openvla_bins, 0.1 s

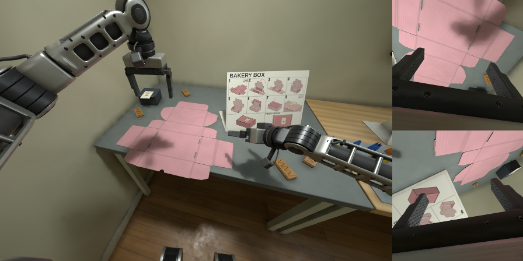R 191 15 527, -36 -5 93, -93 -6 -37, 110. L -147 -131 457, 0 70 72, -99 -7 7, 110. Base. Camera 1298, 0 -72 -70

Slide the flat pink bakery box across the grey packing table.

122 125 134 120 138 130 255 115 131 146 138 132 129 255 128 128 128
